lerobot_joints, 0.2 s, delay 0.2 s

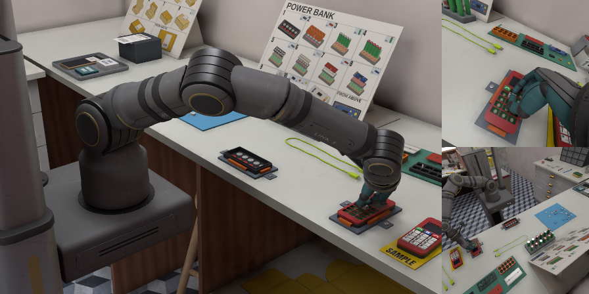R joints 79 57 40 76 4 51 -45, 440 -313 22, -10 40 -91, 99 -5 -13, 0, tips 15 29 91, 15 47 92, 6 36 58. Torso joints 506. Base. Camera -417 -909 640, 57 70 -44, 77 -63 0
{"j1.pos": 78.8, "j2.pos": 56.7, "j3.pos": 40.3, "j4.pos": 76.0, "j5.pos": 4.3, "j6.pos": 51.1, "j7.pos": -45.5, "grip.pos": 0, "thumb_x.pos": 14.7, "thumb_y.pos": 29.0, "thumb_z.pos": 90.5, "index_x.pos": 15.4, "index_y.pos": 46.7, "index_z.pos": 92.1, "middle_x.pos": 5.6, "middle_y.pos": 36.3, "middle_z.pos": 57.6, "t1.pos": 505.9, "forward.pos": 0.0, "left.pos": 0.0, "turn_left.pos": 0.0}

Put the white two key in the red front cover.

{"j1.pos": 83.1, "j2.pos": 63.5, "j3.pos": 44.3, "j4.pos": 72.3, "j5.pos": 9.1, "j6.pos": 55.3, "j7.pos": -50.4, "grip.pos": 0, "thumb_x.pos": 15.4, "thumb_y.pos": 32.7, "thumb_z.pos": 88.9, "index_x.pos": 15.6, "index_y.pos": 43.8, "index_z.pos": 90.5, "middle_x.pos": 5.6, "middle_y.pos": 36.3, "middle_z.pos": 57.5, "t1.pos": 505.9, "forward.pos": -0.2, "left.pos": -0.1, "turn_left.pos": 0.0}
